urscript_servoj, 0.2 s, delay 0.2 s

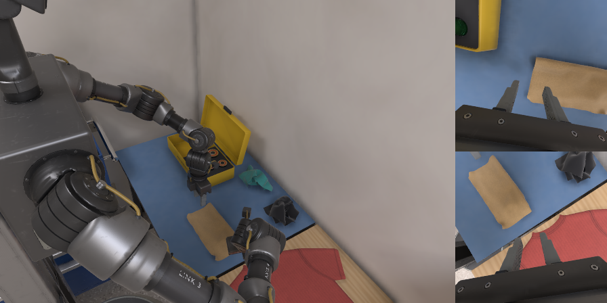R joints 39 41 -64 101 -56 -31 53, 475 -192 144, 24 35 -91, 93 -36 11, 33. L joints 56 14 -91 70 -69 -27 141, 477 125 69, 0 0 -100, 0 -100 0, 45. Torso joints 931. Base. Camera 88 -672 1072, 41 64 -65, 85 -52 3
servoj([0.6796, 0.7175, -1.1119, 1.7706, -0.9759, -0.5491, 0.9214]) # right
rq_move(177) # right
servoj([0.9755, 0.2468, -1.5864, 1.2273, -1.2014, -0.4782, 2.4644]) # left
rq_move(150) # left
set_torso([0.931])
set_base([0.000, 0.000, 0.0000])

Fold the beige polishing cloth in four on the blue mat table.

servoj([0.9138, 0.1984, -1.6200, 1.0898, -1.0851, -0.4729, 2.3583]) # left
rq_move(157) # left
set_base([0.000, 0.000, 0.0001])
